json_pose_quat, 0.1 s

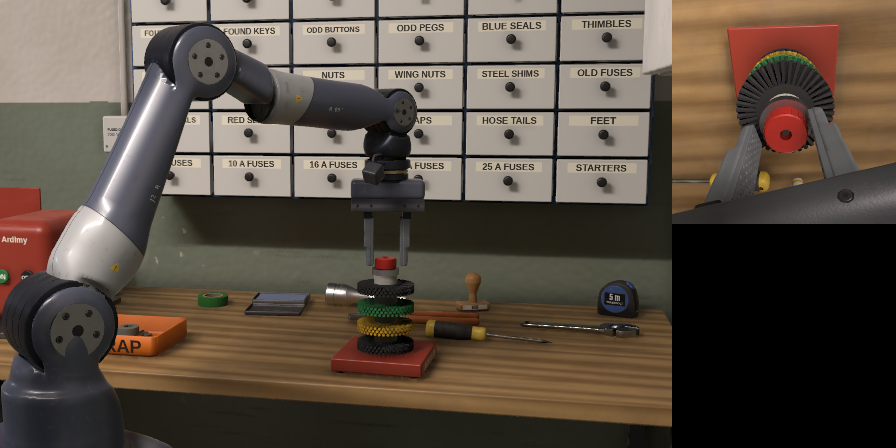R 517 -240 170, 0 0 -100, -43 90 0, 40. Camera -778 -781 406, 89 43 -13, 44 -90 0
{"arm": {"position": [0.517, -0.240, 0.170], "rotation": [0.002, 0.218, -0.976, -0.002], "gripper": 0.040}}

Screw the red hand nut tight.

{"arm": {"position": [0.517, -0.240, 0.169], "rotation": [-0.001, 0.460, -0.888, -0.002]}}
